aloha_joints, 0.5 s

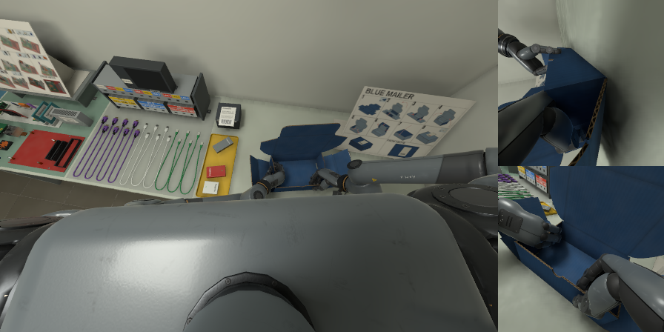R joints 39 88 -102 117 154 12 -54, 274 -296 853, -21 28 -94, 97 21 -15, 0, tips 16 37 123, 24 52 124, 6 50 121, -13 49 121. L joints 15 17 -85 72 -76 -33 45, 369 -129 836, 85 -1 -53, 0 100 -2, 0, tips 11 -40 121, 24 -53 125, 6 -53 123, -13 -52 122. Torso joints 840. Base. Head -3 69. Camera 101 -2 1569, 37 -2 -93, -5 -100 0
[0.264, 0.291, -1.481, 1.250, -1.322, -0.580, 0.787, 0.00, 0.011, -0.040, 0.121, 0.024, -0.053, 0.125, 0.006, -0.053, 0.123, -0.013, -0.052, 0.122, 0.677, 1.530, -1.787, 2.050, 2.689, 0.211, -0.937, 0.00, 0.016, 0.037, 0.123, 0.024, 0.052, 0.124, 0.006, 0.050, 0.121, -0.013, 0.049, 0.121, 0.840, 0.000, 0.000, 0.000, -0.051, 1.199]

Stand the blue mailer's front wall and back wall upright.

[0.273, 0.283, -1.489, 1.209, -1.347, -0.574, 0.831, 0.00, 0.020, -0.068, 0.108, 0.022, -0.033, 0.116, 0.006, -0.045, 0.120, -0.012, -0.045, 0.119, 0.680, 1.516, -1.789, 2.033, 2.688, 0.214, -0.938, 0.04, 0.016, 0.033, 0.123, 0.024, 0.055, 0.124, 0.006, 0.054, 0.121, -0.013, 0.053, 0.121, 0.839, 0.000, 0.000, 0.000, -0.052, 1.199]
